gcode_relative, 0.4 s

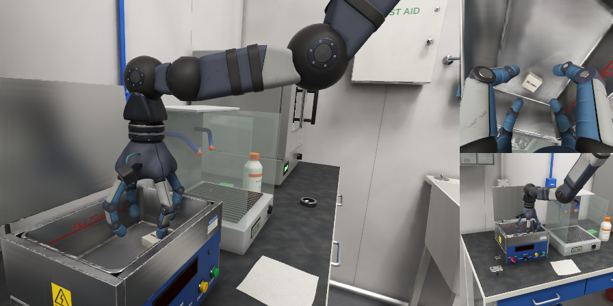R 385 226 153, 1 0 -100, 99 -12 1, 80, tips 0 -48 147, 47 0 147, 0 48 146, -48 0 147. Base. Camera -4 494 382, 60 -78 -21, -78 -62 5

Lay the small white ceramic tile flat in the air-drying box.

G91 G1 X-0.1 Y-0.6 Z-4.7 A-0.3 B0.6 C0.0 S80.2
